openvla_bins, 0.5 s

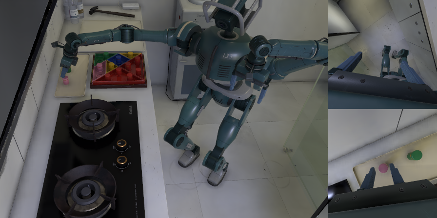R -518 -190 1573, -41 66 63, 6 -67 74, 41. L 319 -61 1177, -6 74 67, -78 -45 43, 110. Base. Camera 1021, 6 -74 -67

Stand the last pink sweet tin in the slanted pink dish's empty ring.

127 139 138 128 128 128 95 128 128 128 128 128 128 255 128 128 128
